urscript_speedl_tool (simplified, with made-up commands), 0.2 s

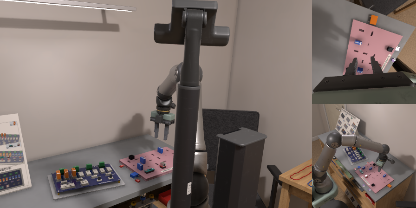R 47 508 1333, -3 100 -5, 87 0 -50, 40. Base. Camera 625, 1 25 97, 100 -4 0

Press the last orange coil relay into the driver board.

speedl(in_tool([0.250, 0.114, 0.001, 0.02, 0.13, 0.63]), a=5)
rq_move(163)
set_base([0.000, 0.000, 0.00])
